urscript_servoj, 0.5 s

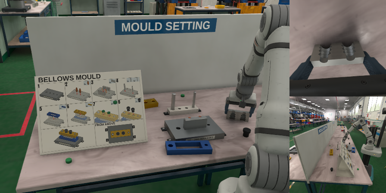R joints 89 26 115 -4 19 7, 68 -551 35, -2 -34 -94, 100 -4 0, 100. Torso joints 436. Base. Camera 279 595 622, 19 -88 -43, -97 -22 2
servoj([1.5468, 0.4596, 1.9996, -0.0721, 0.3323, 0.1293])
rq_move(23)
set_torso([0.436])
set_base([0.000, 0.000, 0.0000])

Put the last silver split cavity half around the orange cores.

servoj([1.5144, 0.3777, 2.0113, -0.0621, 0.4025, 0.1170])
rq_move(49)
set_base([0.000, 0.000, 0.0006])
